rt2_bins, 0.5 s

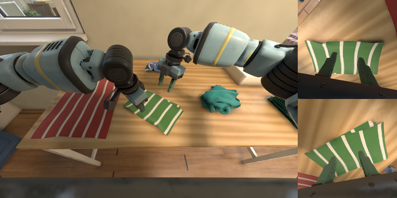R 573 -79 913, -13 15 -98, -75 -66 -1, 51. L 459 46 912, 13 -14 -98, 76 66 1, 48. Base. Head 0 50. Camera 209 0 1250, 64 0 -77, 0 -100 0

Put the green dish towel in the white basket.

0 139 139 128 132 129 168 136 122 114 129 123 126 169 143 128 128 128 128 128
